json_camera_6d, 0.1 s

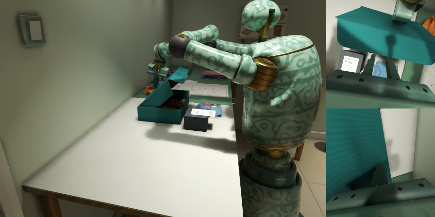R -48 -126 1269, -20 88 44, -95 -28 12, 0. L 141 -189 1156, -39 82 42, 22 -35 91, 30. Base. Camera 1266, 0 -93 -37
{"right": {"position": [-0.048, -0.126, 1.269], "rotation": [-0.223, 0.393, -0.892, -0.954, -0.275, 0.117], "gripper": 0.000}, "left": {"position": [0.141, -0.189, 1.156], "rotation": [-0.893, -0.447, 0.044, 0.223, -0.355, 0.908], "gripper": 0.030}, "base": [0.000, 0.000, 0.000]}

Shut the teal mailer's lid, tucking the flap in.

{"right": {"position": [-0.048, -0.126, 1.270], "rotation": [-0.223, 0.392, -0.893, -0.954, -0.276, 0.117], "gripper": 0.000}, "left": {"position": [0.140, -0.189, 1.156], "rotation": [-0.893, -0.447, 0.048, 0.226, -0.355, 0.907], "gripper": 0.030}, "base": [0.000, 0.000, 0.000]}
